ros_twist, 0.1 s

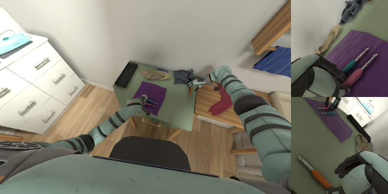R 581 -278 802, 0 0 -100, 20 98 0, 30, tips 13 18 105, 17 61 105, 4 60 105. L 436 63 777, 14 -3 -99, -97 22 -14, 7, tips 13 -28 105, 18 -47 106, 4 -48 106. Base. Camera 107 9 1398, 51 8 -85, 13 -99 -1

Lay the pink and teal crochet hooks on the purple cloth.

right_twist: {linear: {x: 0.000, y: 0.000, z: 0.000}, angular: {x: 0.00, y: 0.00, z: 0.00}}
right_gripper: {position: 0.030}
right_thumb: {thumb_x: 0.000, thumb_y: 0.000, thumb_z: 0.000}
right_index: {index_x: 0.000, index_y: 0.000, index_z: 0.000}
right_middle: {middle_x: 0.000, middle_y: 0.000, middle_z: 0.000}
left_twist: {linear: {x: 0.000, y: -0.003, z: 0.031}, angular: {x: 0.00, y: 0.00, z: 0.00}}
left_gripper: {position: 0.000}
left_thumb: {thumb_x: 0.000, thumb_y: 0.000, thumb_z: 0.000}
left_index: {index_x: 0.000, index_y: 0.000, index_z: 0.000}
left_middle: {middle_x: 0.000, middle_y: 0.000, middle_z: 0.000}
cmd_vel: {linear: {x: 0.000, y: 0.000}, angular: {z: 0.00}}
